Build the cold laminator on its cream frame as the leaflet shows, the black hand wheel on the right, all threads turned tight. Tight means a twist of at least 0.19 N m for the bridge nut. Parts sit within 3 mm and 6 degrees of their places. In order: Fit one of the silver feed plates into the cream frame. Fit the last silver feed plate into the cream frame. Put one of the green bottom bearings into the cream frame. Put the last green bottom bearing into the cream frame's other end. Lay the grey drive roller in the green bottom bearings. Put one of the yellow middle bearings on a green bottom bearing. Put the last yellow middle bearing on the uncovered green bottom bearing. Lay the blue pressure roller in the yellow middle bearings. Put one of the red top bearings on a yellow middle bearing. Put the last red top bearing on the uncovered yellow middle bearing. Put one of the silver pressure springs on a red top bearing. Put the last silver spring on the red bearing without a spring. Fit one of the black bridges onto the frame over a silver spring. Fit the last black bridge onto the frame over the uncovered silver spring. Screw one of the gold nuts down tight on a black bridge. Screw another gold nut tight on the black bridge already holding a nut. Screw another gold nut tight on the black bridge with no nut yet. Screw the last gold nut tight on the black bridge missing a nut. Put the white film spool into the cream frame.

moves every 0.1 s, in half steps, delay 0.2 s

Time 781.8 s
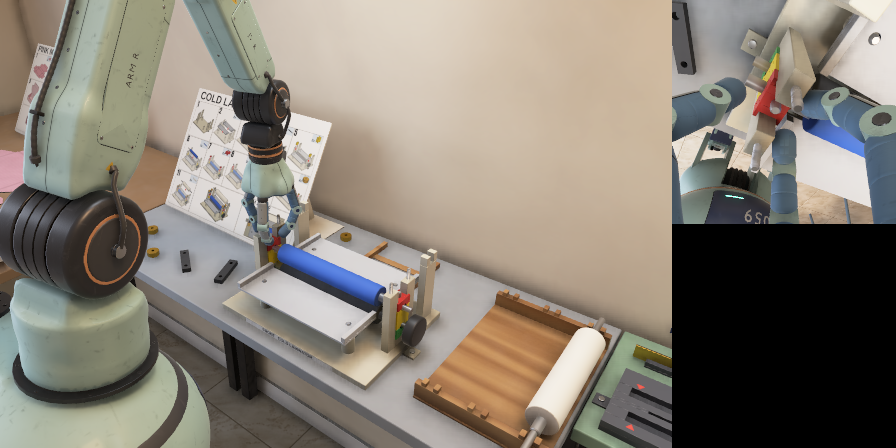C529 R470627473500600500577500436035t500464647i517511647m482510648e448496424

R495444510500474500500
R493456518500460500500t500501500
R492468525500446500500
R490484529498432500500
R488494535498420498500
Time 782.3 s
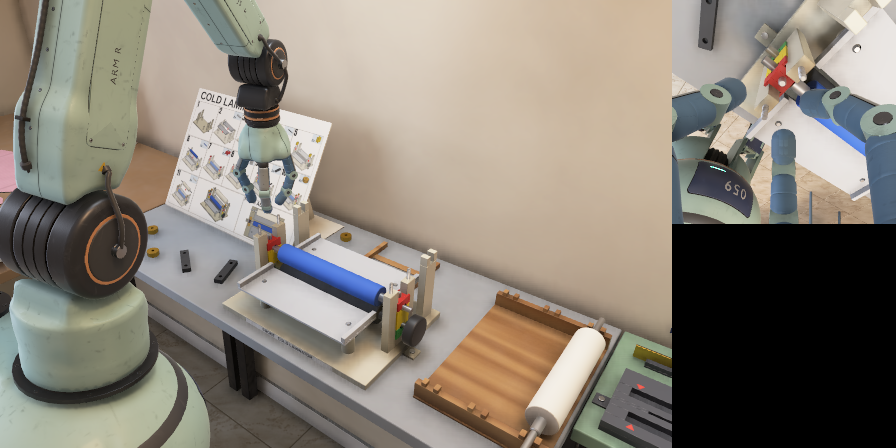C529 R468613477500600501592501462035t500464647i518511647m482510647e444492417

R488506537500416500500
R486516537500414500500
R486528537500412500500
R488540537500416500500
R488554533500422500500
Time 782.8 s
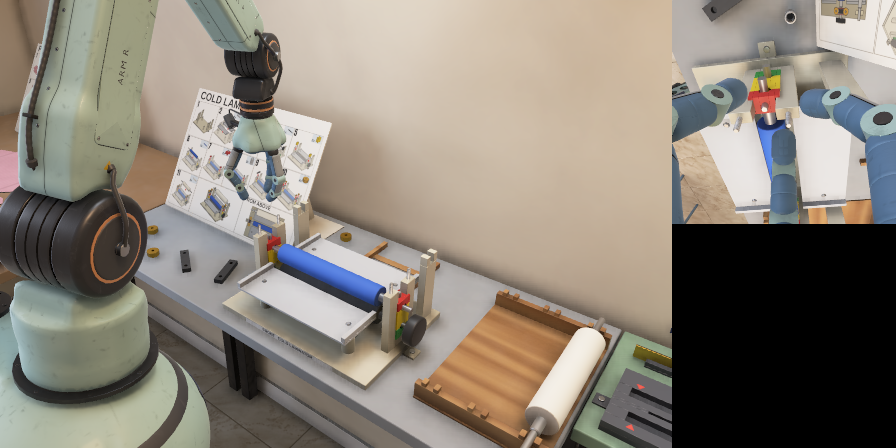C529 R465616487500600500592500539035t500464647i518511647m482510647e445495425

R490562531502430500500
R492576525502444500500
R493586518500456500500
R495580510500474500500
R498568504502488500500
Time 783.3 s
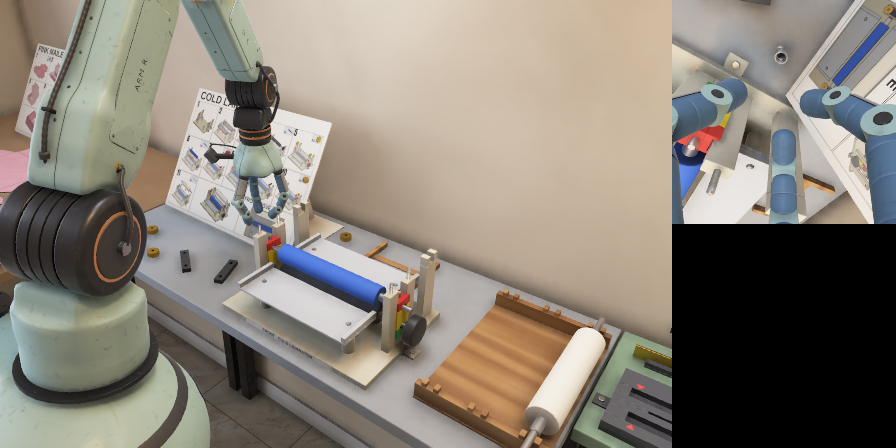C529 R462635494500600499554501584035t500464647i518511647m482510647e448505440

R500548500
R500528500
R500514500
hold
hold
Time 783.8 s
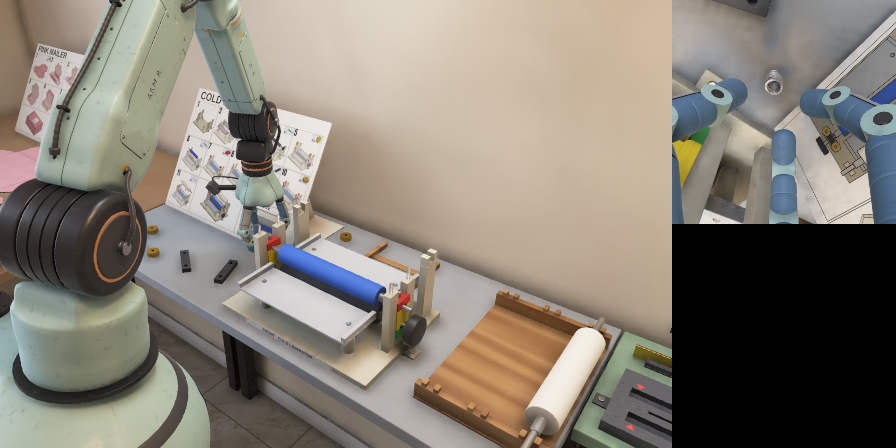C529 R462646495500600500549500587035t500464647i518511647m482510647e450512447

hold
Rt500503500i496497500m505498500
hold
Rt500503500m504498500
hold
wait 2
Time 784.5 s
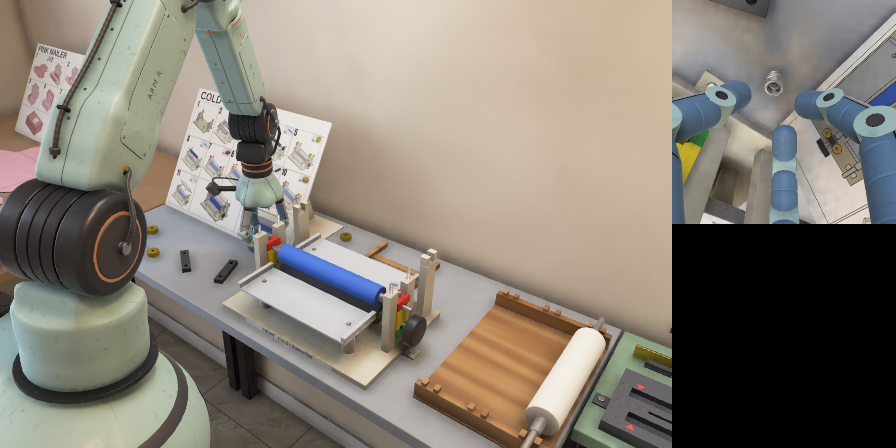C529 R462646495500600500549500587026t500468647i514508647m487508647e450512447

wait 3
R498508500498500500500
R498518498
R498528498
R500532498
R500528500500498500500
R500518500
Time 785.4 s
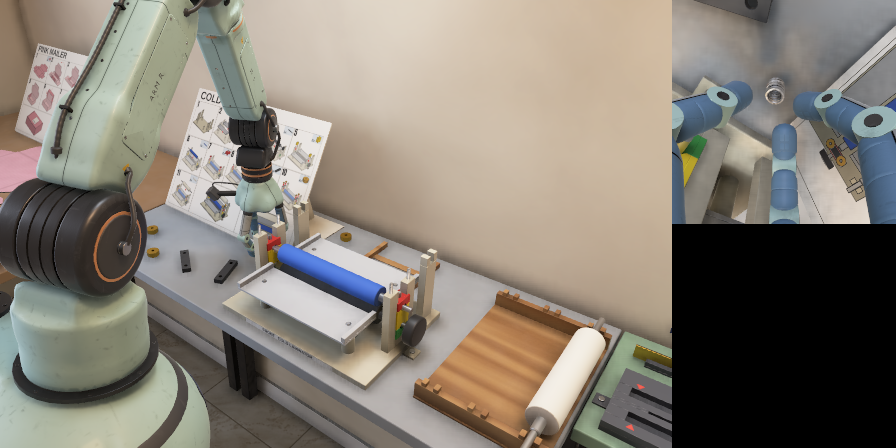C529 R462651494500600499549501587026t500468647i514508647m487508647e451515450

R500510500
hold
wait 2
Rt500505500i497498500m503498500
hold
Rt500506500i497498500m503498500
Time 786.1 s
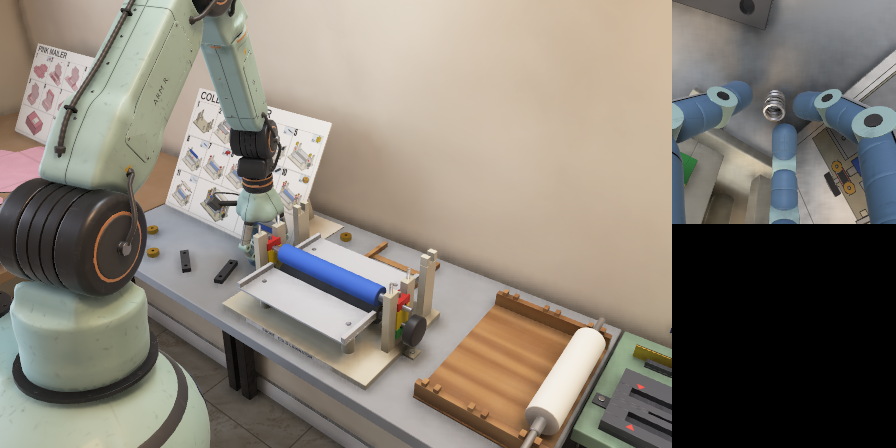C529 R462654494500600499549501587026t500468647i514508647m487508647e451517452

Rt500506500i496498499m504498499
Rt500506500i496498499m504497499
Ri495497499m504497499
Rm503498499
Rt500502499i495497498m504497498
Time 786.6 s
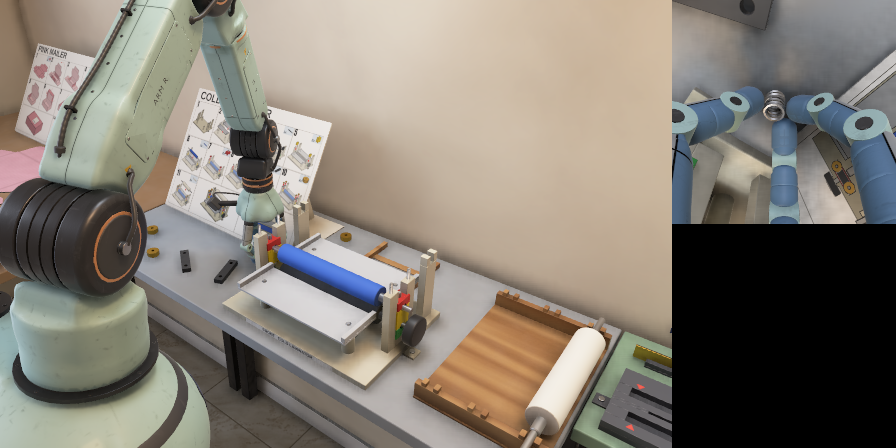C529 R462654494500600499549501587011t500478647i508505647m492505646e451517452

Rt500504498i494496496m505497498
Rt500505498i493496496
Rt500506498m506498498
Rt500507497i494496496m507498497
R500498500t500508497m507497496
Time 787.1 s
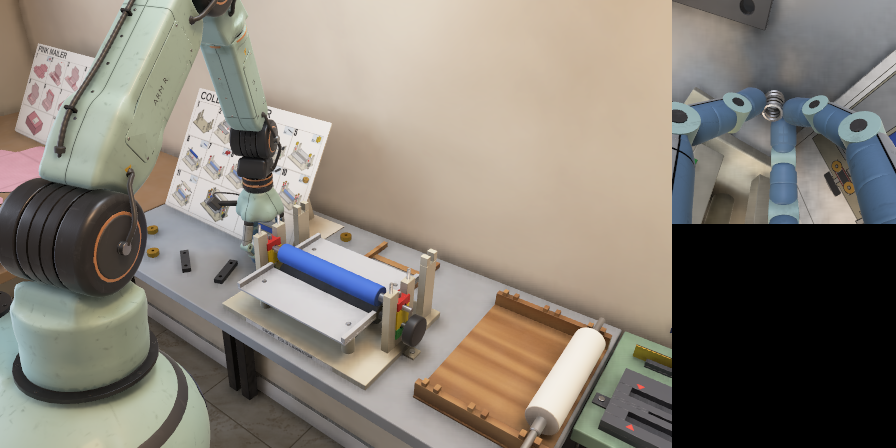C529 R462654494500600499549501587009t500478647i506504646m493504647e451517452

R500486500
R500472500
R500452500
R500432500
R502410498
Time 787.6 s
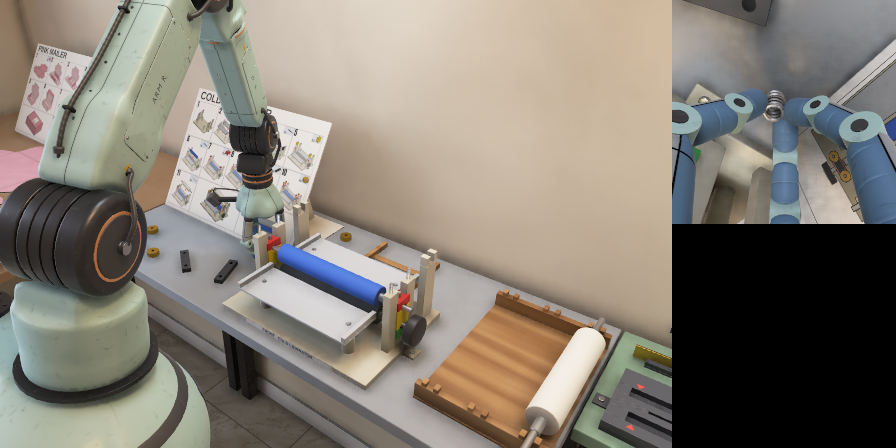C529 R462650494500600499549501587008t500479647i507504646m494505646e450513448

R506396496500498500500
R515394485498490500500
R526404472498482500500
R541418457498474498500
R555434444496466498500
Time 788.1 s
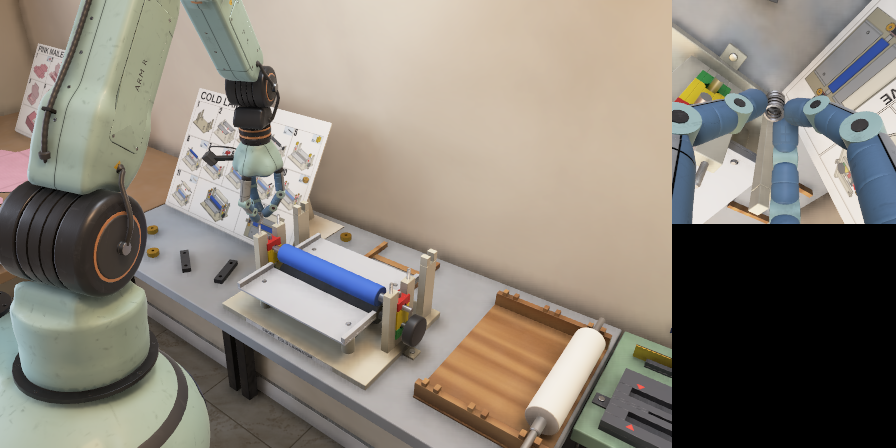C529 R464624492500600499544501590008t500479647i507504646m494505646e447499431

R568448430496456498500
R579462419496448498500
R583478415494446496500
R585494411494444496500
R587506410494444496500
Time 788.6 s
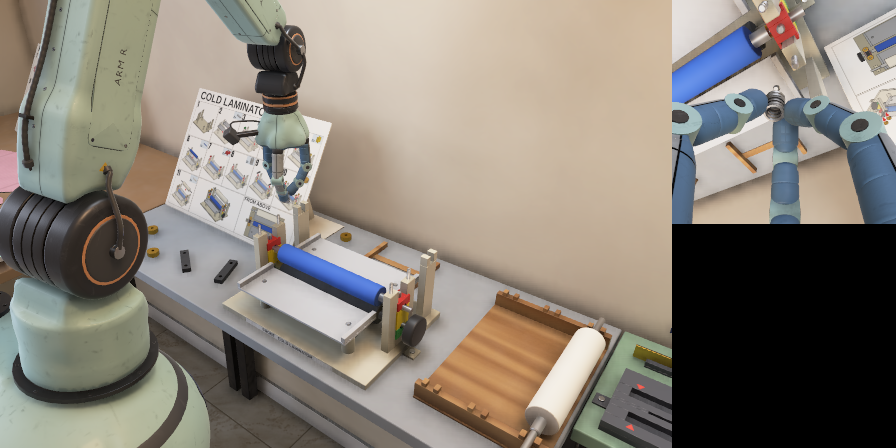C529 R482609474502600498506502600008t500479647i507504646m494505646e447492415

R589512410494444496500
R587520410492444497500
R585528411492444499500
R581534415492446499500
R575536421492452497500
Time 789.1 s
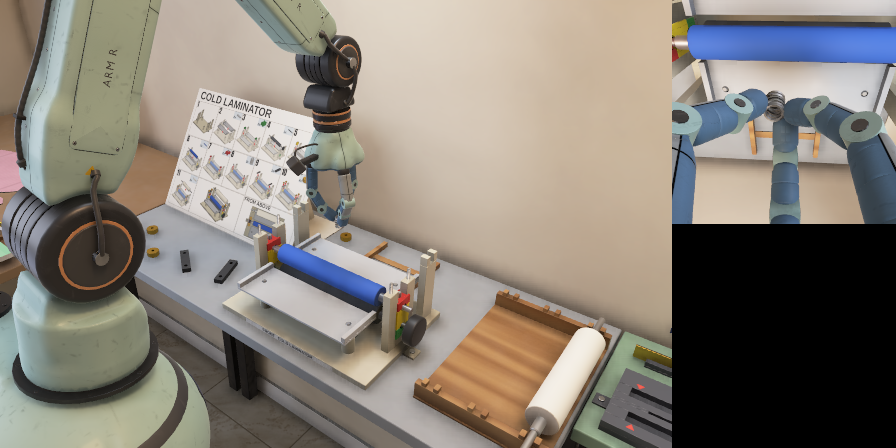C529 R505611450505600495455507589008t500479647i507505646m494505646e453492410

R562536434492460497500
R547532451494470498500
R530528470496480498500
R517522483498490498500
R508512494
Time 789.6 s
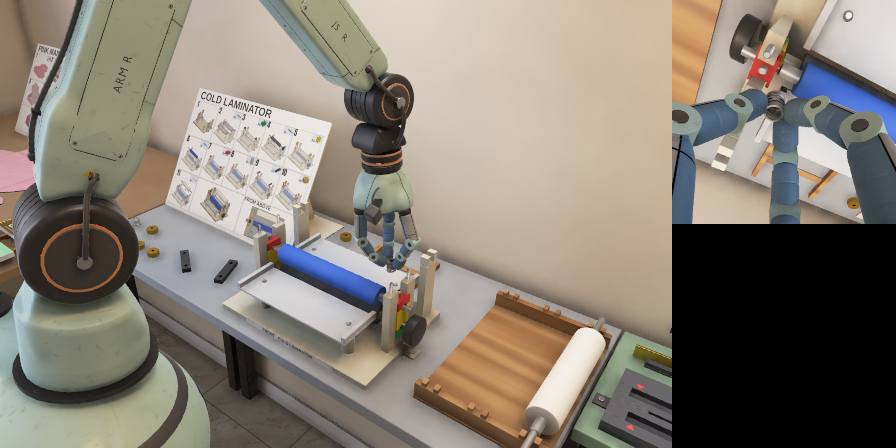C529 R521620432508599492425511565008t500479647i507505646m494505646e463496410

R502504498500498500500
hold
hold
R500502500
R500504500
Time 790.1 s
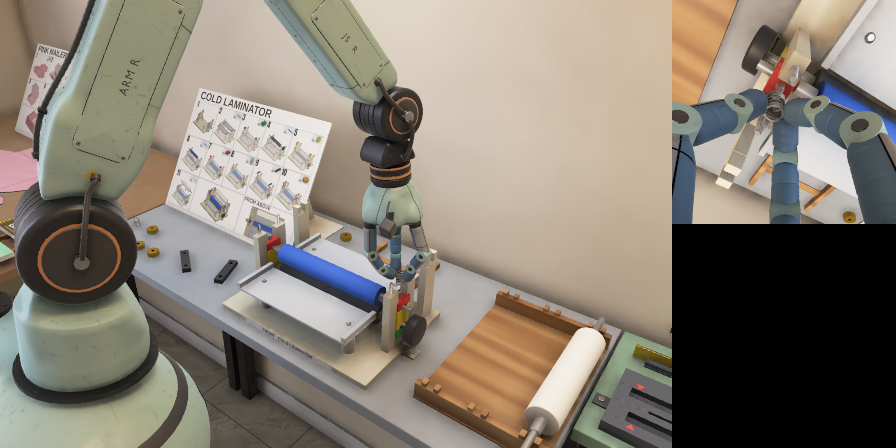C529 R523622431508599492423511563008t500479647i507505646m494505646e464496410

R500508500502500498500
R498510498
R498510498502502498500
hold
R500504500
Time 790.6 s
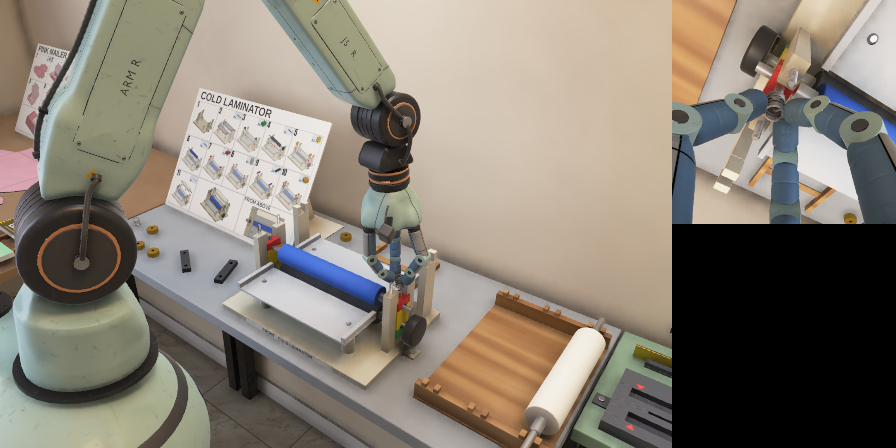C529 R523624431510599493423512563008t500479647i507505646m494505646e465497411

R500506500
R500510500
R500510500
R500510500
R500512500
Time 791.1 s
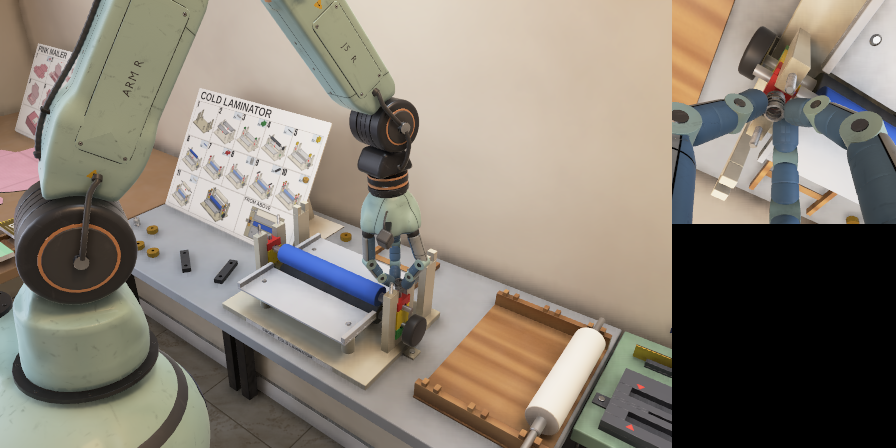C529 R523626431510599493424512563008t500479647i507505646m494505646e466497411

R500512500
hold
hold
hold
Rt500496499i503502500m497502500
hold
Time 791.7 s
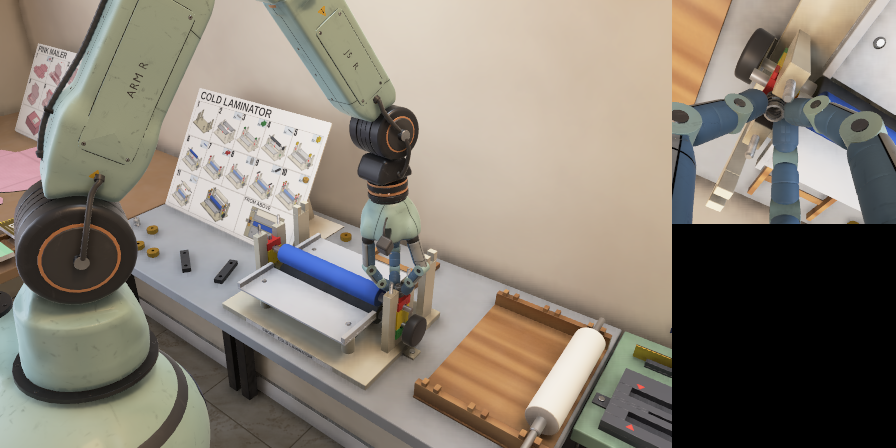C529 R523628431510599493424512563008t500479647i507505646m494505646e467498412

Rt500496499i503502500m497502500
Rt500494500i503502500m497502500
Rt500492501i504502500m496501500
Rt500494501m496501501
Ri502501501
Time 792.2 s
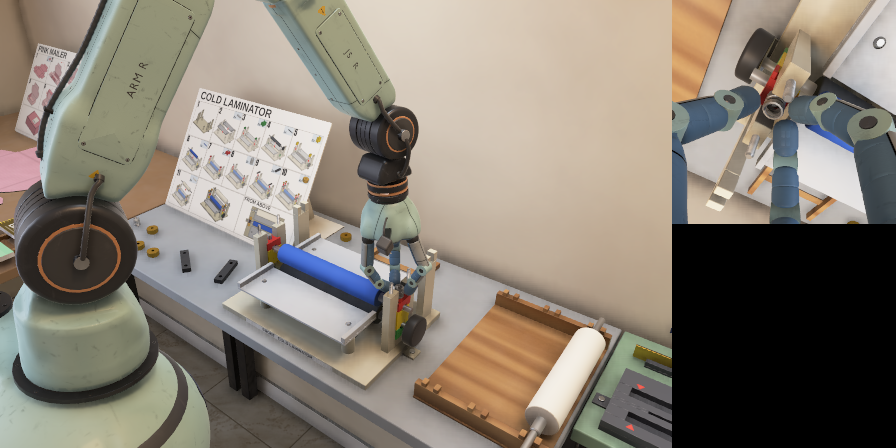C529 R523628431510599493424512563022t500469646i512507646m489507646e467498412

hold
hold
R500488500
R498472500
R492458504500498500500
R485450511500496500500
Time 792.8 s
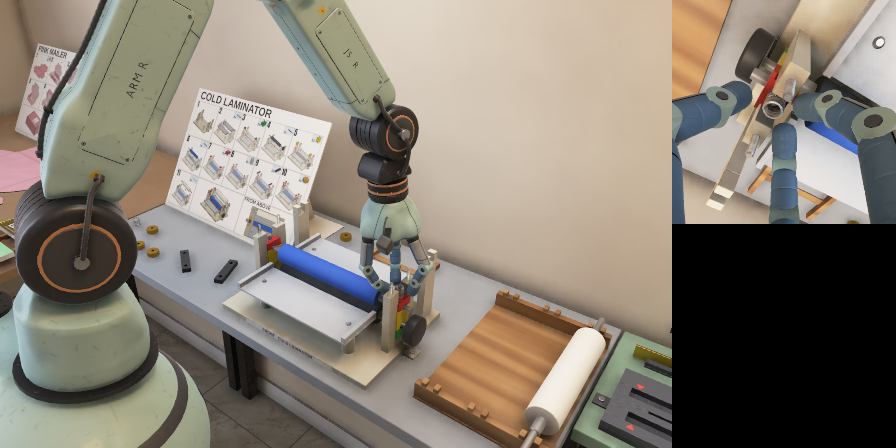C529 R523626431510599493424512563026t500468647i513508647m487508647e465497411

R465450524500494502500
R446456539500490504500
R425466555500486504500
R410476564500484504500
R400484570500484504500
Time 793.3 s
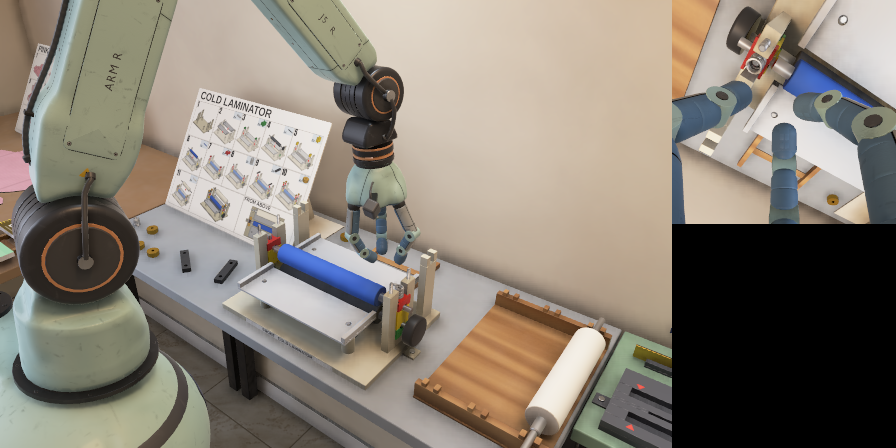C529 R514614437509599494420511559026t500468647i513508647m487508647e453491408

R398492572500482504500
R400498574500482504500
R398504574500482504500
R396508575500482506500
R396512575500482506500
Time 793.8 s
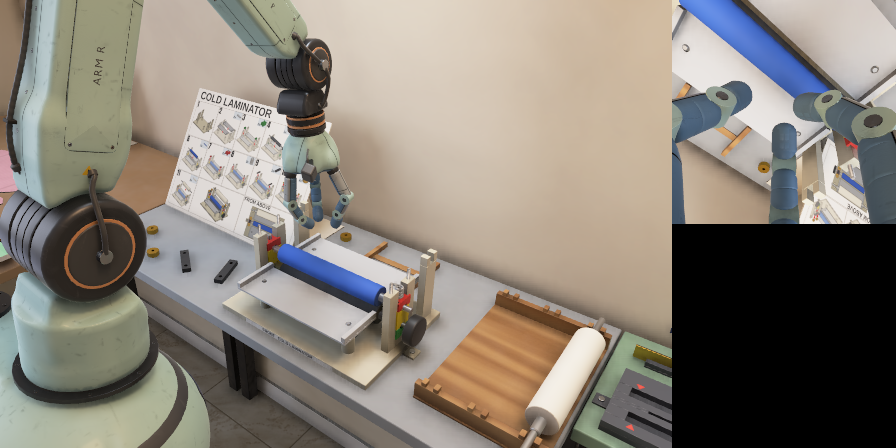C529 R487611456509600495411510545026t500468647i513508647m487508647e444489409

R398514574500482506500
R398516574502482504500
R398518574502482504500
R396520575502482506500
R398522574502482506500
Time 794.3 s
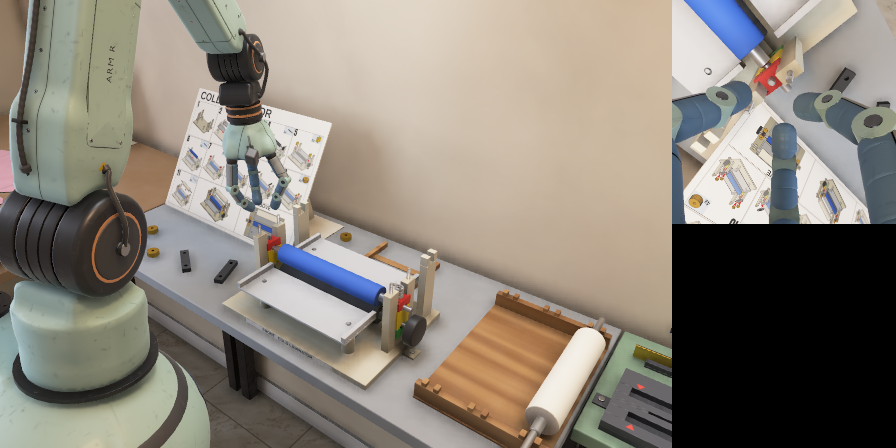C529 R459614476507600496405508529026t500468647i513508647m487508647e440492419

R400524572500482504500
R400528572500482504500
R398530574502482504500
R398530574502482506500
R400532574502482506500
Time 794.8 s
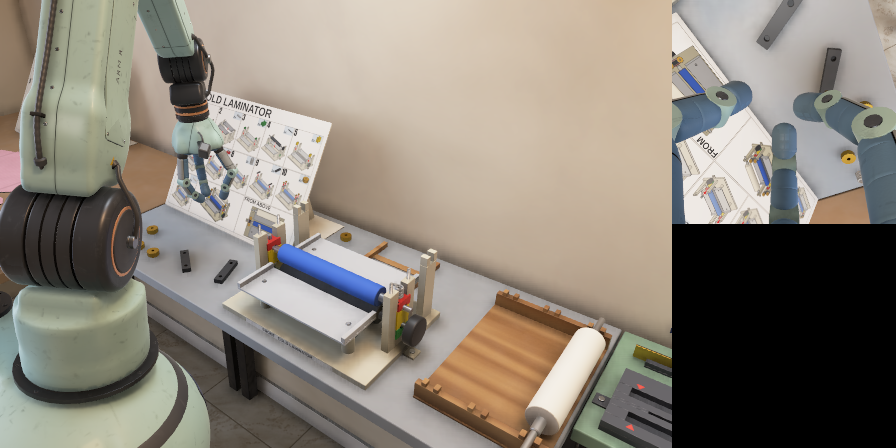C529 R432620496505600496401505512026t500468647i513508647m487508647e432499436

R402534572502484504500
R400538572502482504500
R402542570502482504500
R404544570502482504500
R410548568502484504500
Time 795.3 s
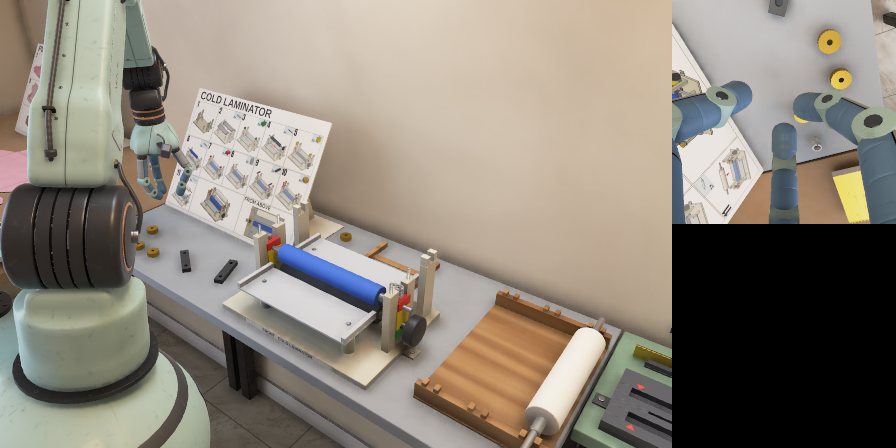C529 R405629515502600498400502496026t500468647i513508647m487508647e420513453

R418550559502486504500
R433550548504488502500
R454548535504492502500
R473540522502496502500
R489528511
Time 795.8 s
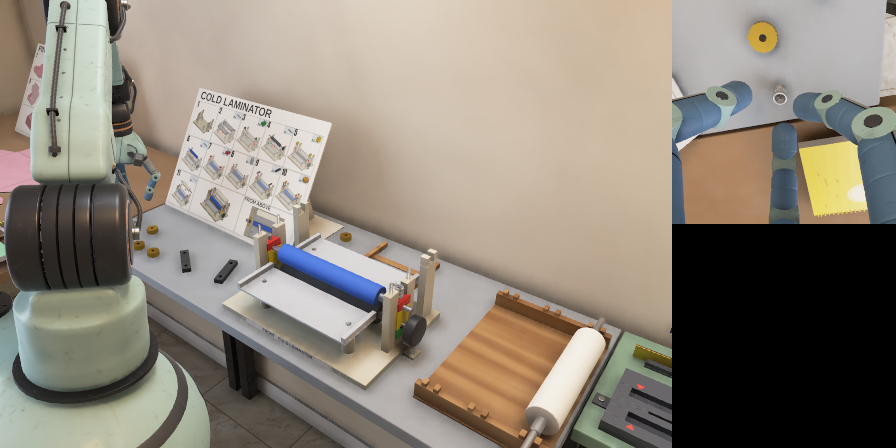C529 R383641531501600499402501482026t500468647i513508647m487508647e408531464

R496516504
hold
hold
hold
R502508500
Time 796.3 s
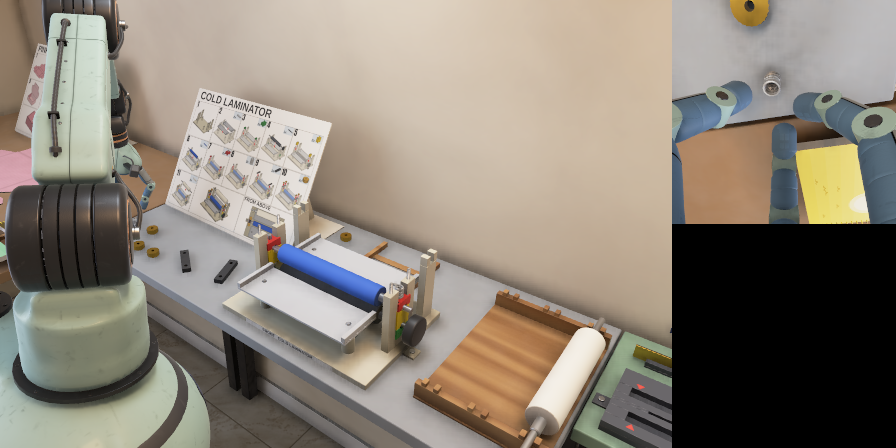C529 R381646533500600500402500482026t500468647i513508647m487508647e407535466

R502518500
R502528502
R502532502
R502528500
R502520500
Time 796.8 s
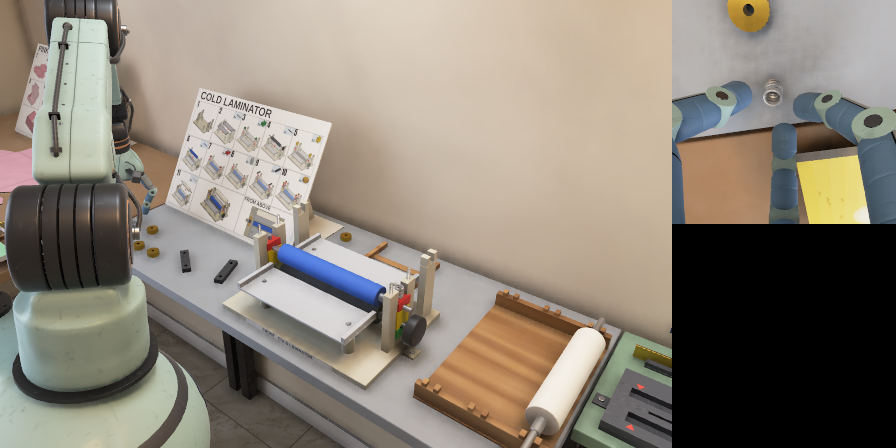C529 R381653533500600499402500482026t500468647i513508647m487508647e406538468

R500510500
hold
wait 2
Rt500504501i497498500m503498500
hold
Rt500505501i497498500m503498500
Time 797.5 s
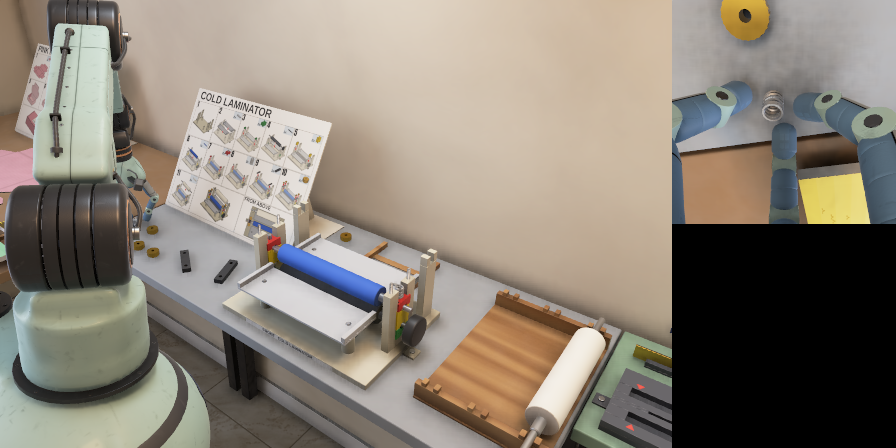C529 R381654533500600500402500482024t500469647i513508647m488507647e406539468

Rt500507500i496497499m504497499
Rt500507499i496497499m505497499
Ri496497499m504498499
Rt500503499i497498499m503498499
Rt500505498i496498498m505497497
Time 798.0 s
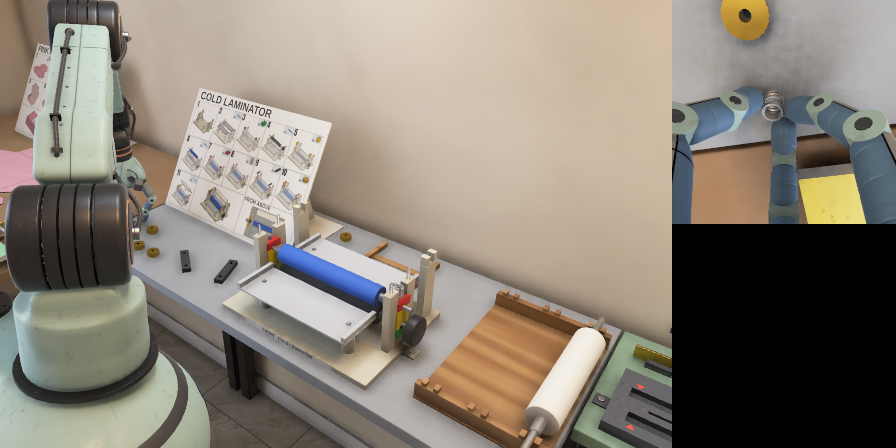C529 R381654533500600500402500482011t500477647i508505646m493504647e406539468

Rt500506498i494497497m506496496
Rt500508498m506496496
Rt500509497i493496496m506495496
hold
R500498500t500509496
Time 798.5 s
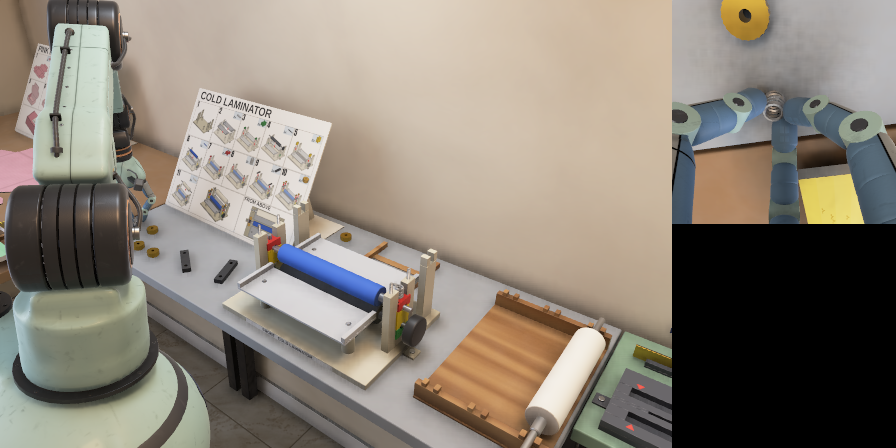C529 R381654533500600500402500482008t500479647i507504646m493504646e406539468

R500488500
R504474498
R517458489500504500500
R533446478498508500500
R554440465498516498500
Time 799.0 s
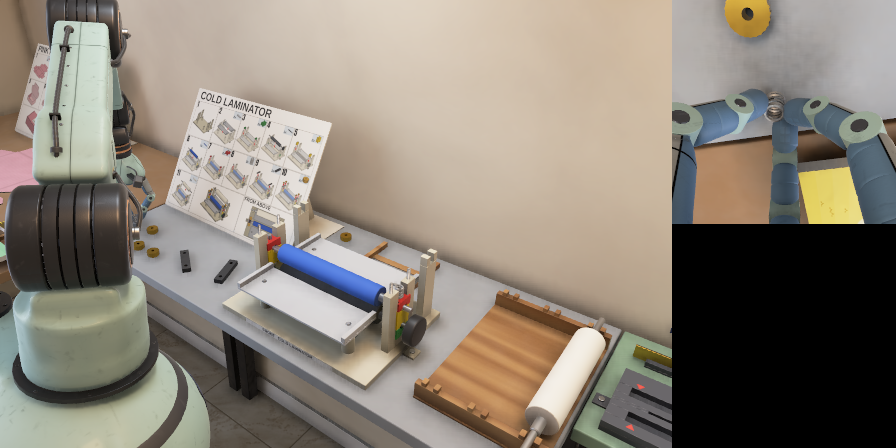C529 R382651532500600500402500482008t500479647i507505646m493505646e408535466

R573440451498522498500
R587444442498524496500
R596448438496528496500
R598456436496530496500
R600460434496530496500
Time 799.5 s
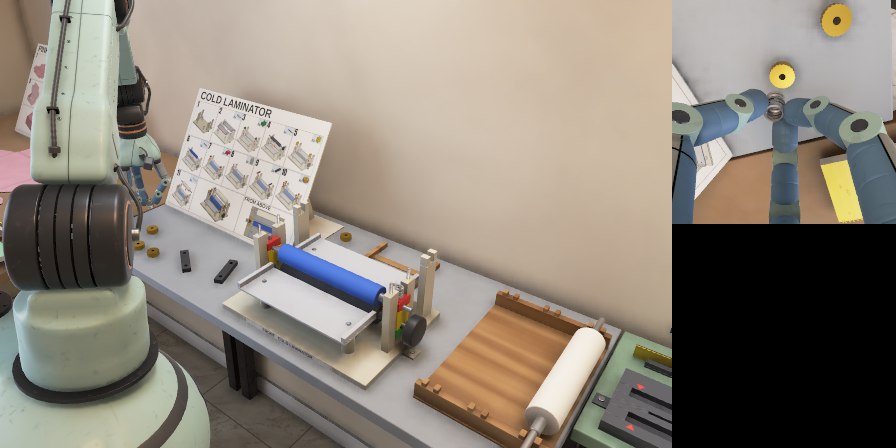C529 R400635520502600499400502500008t500479647i507505646m493505646e420516455

R602464433498528494500
R602468433498528494500
R604470433496530494500
R602474433498530494500
R604478431498532494500
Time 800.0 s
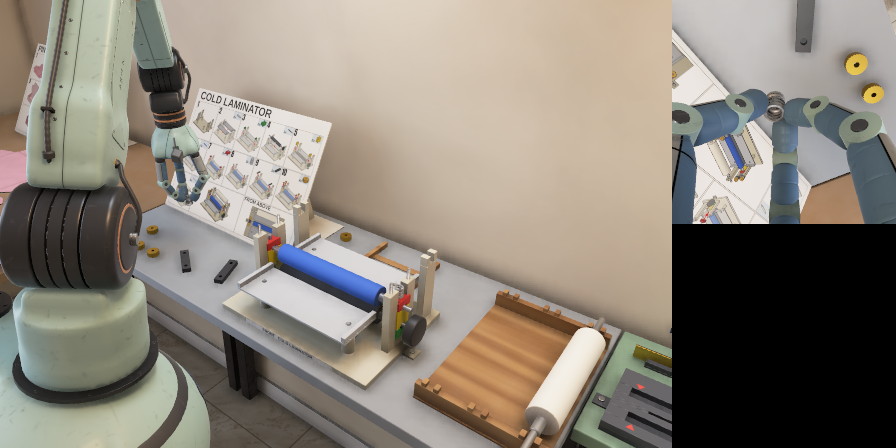C529 R430624501504600496405506530008t500479647i507505646m493505646e433502440

R604480431498530494500
R602486435498528494500
R593494442498526494500
R577502451498522494500
R560508460498518494500
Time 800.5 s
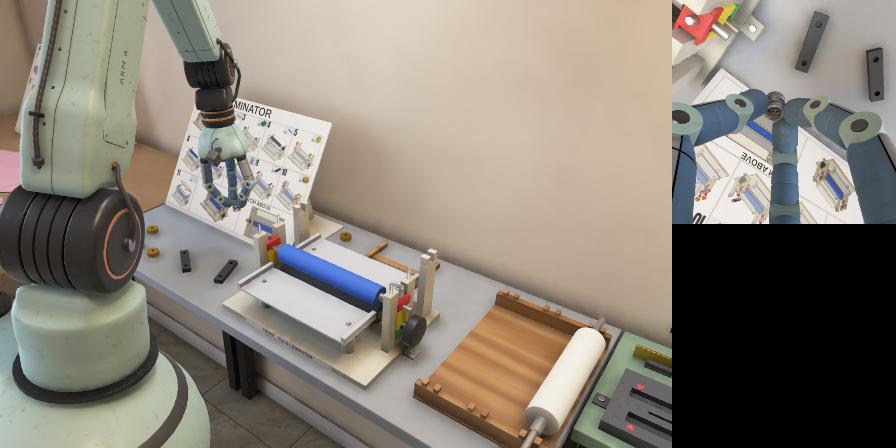C529 R455619484507600494415509553008t500479647i507505646m493505646e442495426

R537514476500512496500
R519516487500506498500
R508510496
hold
hold
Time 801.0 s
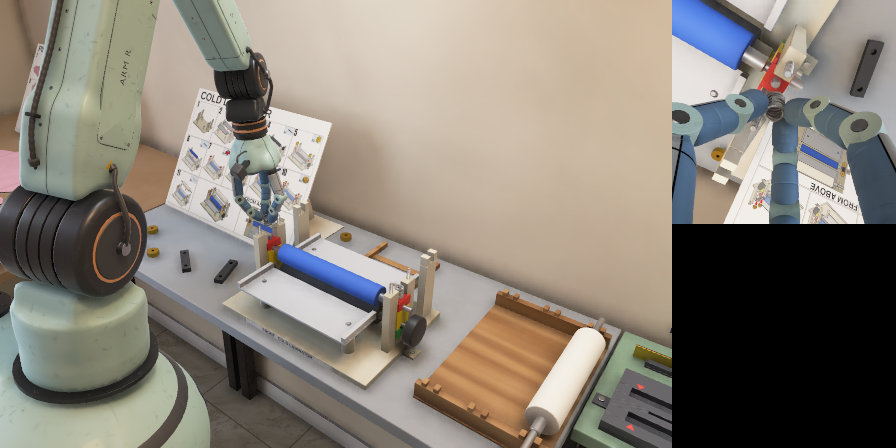C529 R467622476508599492423511562008t500479647i507505646m493505646e445496425

hold
R500504500
R500508500498502500500
R500510498
R500508498
R500506498
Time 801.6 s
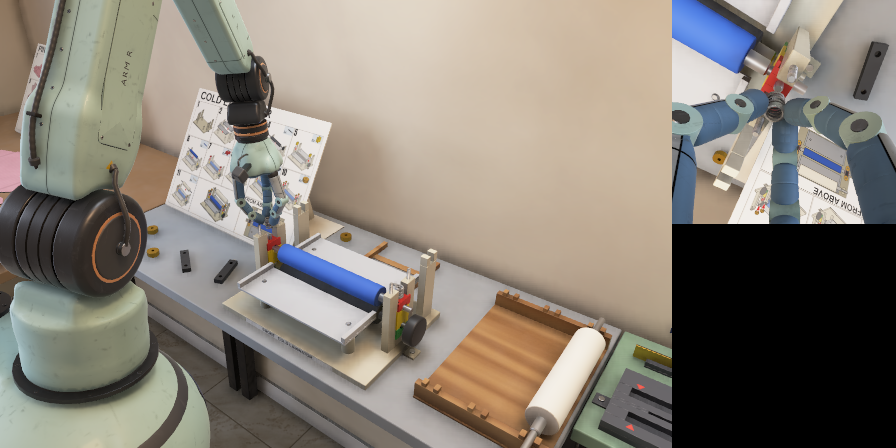C529 R467623476509599491423512563008t500479647i507505646m493505646e445496427

R500504500
R500506500
R500508500
R500510500
R500512500
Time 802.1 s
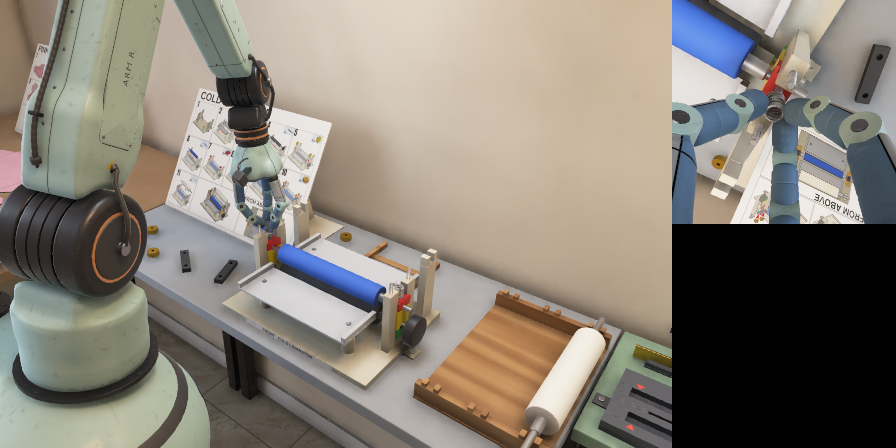C529 R467625476509599491423512563008t500479647i507505646m493505646e445497428

R500512500
R500510500
hold
hold
hold
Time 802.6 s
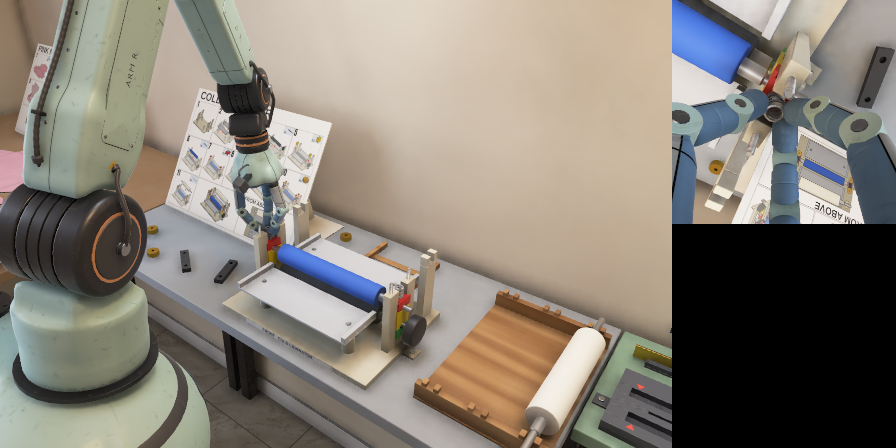C529 R467628476509599491423512563008t500479647i507505646m493505646e446498429

Rt500496499i503502500m497502500
hold
Rt500496499i503502500m497502500
Rt500495500i503502500m497502500
Rt500493501i504502500m496501500
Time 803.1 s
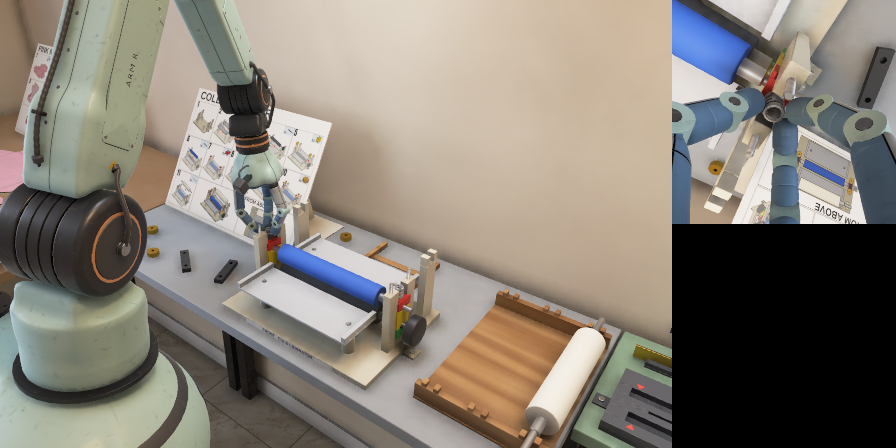C529 R467628476509599491423512563015t500476646i509506646m491506646e446498429

Rt500494501
hold
Ri501500501
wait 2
R500488500
R498474500
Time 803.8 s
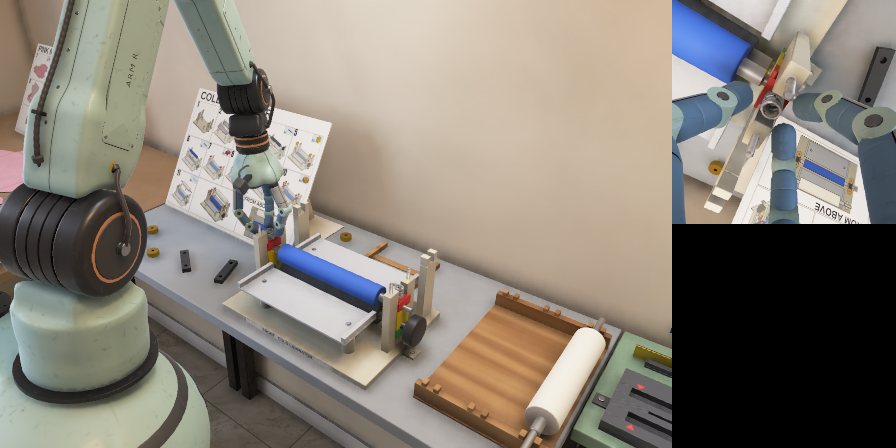C529 R467628476509599491423512563025t500468647i513508647m487507646e446498429

R494458500500498500500
R490448503500496502500
R480456507500492504500
R469474510502486504500
R455496515502478506500
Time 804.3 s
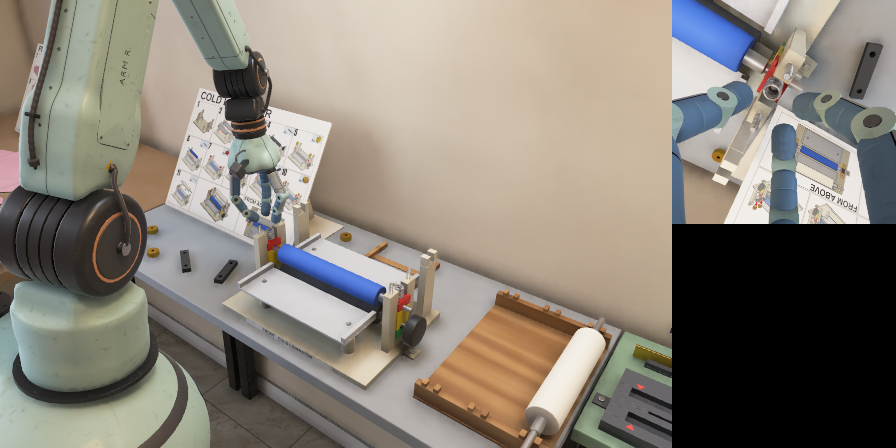C529 R465618477508599492422511561025t500468647i513508647m487507646e443494422

R443518518502472508500
R435546522505470510500
R433568522507470510500
R441586520504472508500
R455592515504478506500
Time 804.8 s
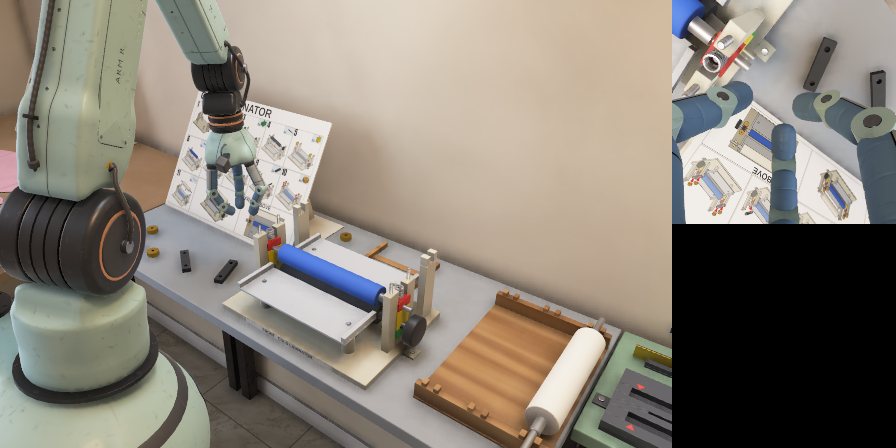C529 R449625482502600497408503539025t500468647i513508647m487507646e440496428

R472586508504486504500
R486570503
R496548500
R500530500
R500514500
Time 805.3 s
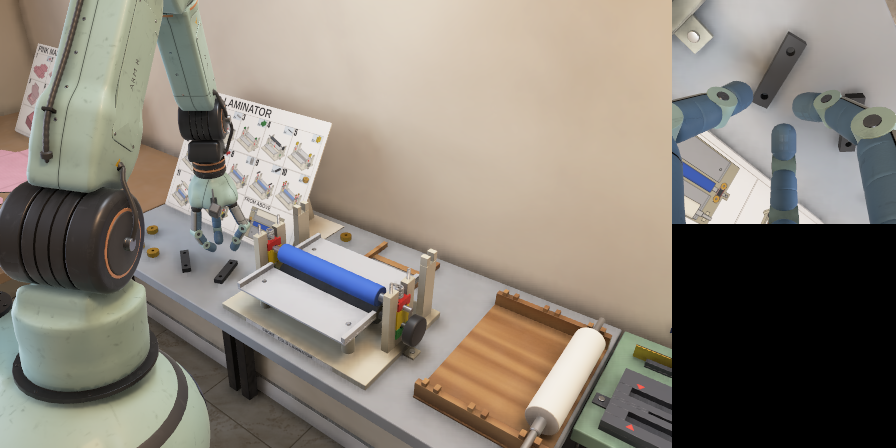C529 R442646484500600499404500528025t500468647i513508647m487507646e441506443

R500504500
hold
hold
Rt500496500i505503500m495503501
hold
hold
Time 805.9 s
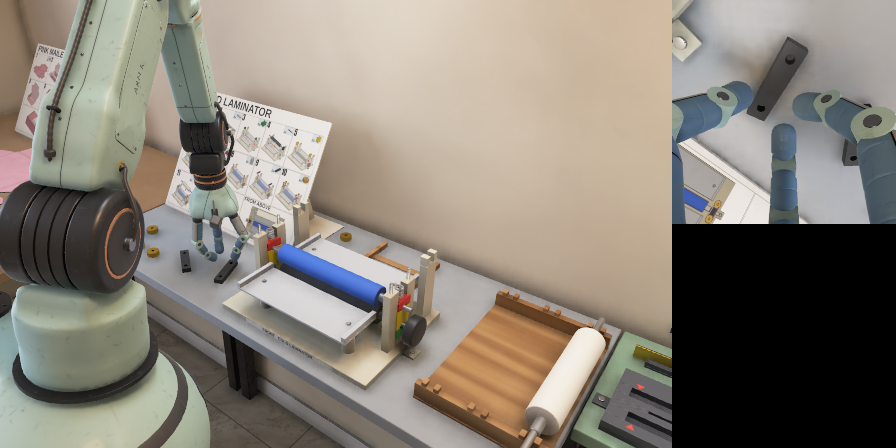C529 R442647484500600499404500528027t500467647i514508647m486508646e441507445

Ri502501500m498501500
hold
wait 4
R500510500
R498520498
R498530498500498500500
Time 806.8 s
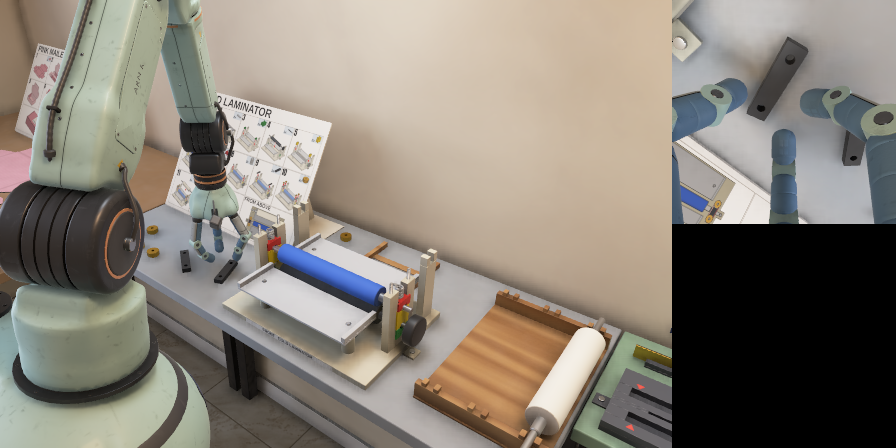C529 R442648484500600499404500528035t500464647i518511647m482510647e441508445

R500536500
R500532500
R500520500
R500510500
hold
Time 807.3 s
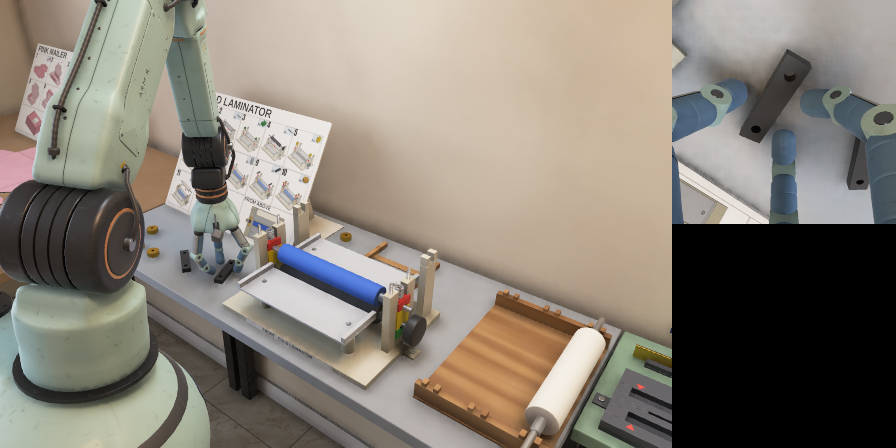C529 R441656484500600499404500527035t500464647i518511647m482510647e442513451

R500500500
hold
Rt500506501i497498501m503498501
Rt500503502
Rt500503501i497498500m503498500
Rt500506501i496497500m504498500
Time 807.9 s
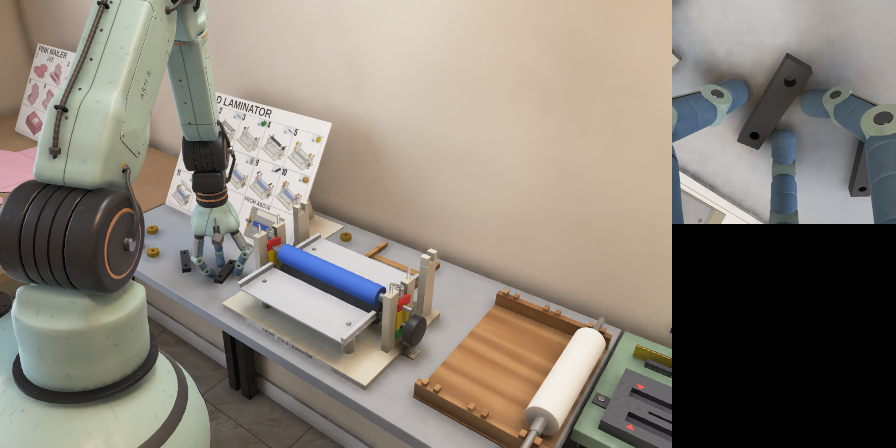C529 R441656484500600499404500528030t500468648i516510648m483509648e442513451

Rt500506500i496497499m505498499
Rt500506500m504498499
Rt500507499i498499499m502499499
Rt500507499
Rt500508499
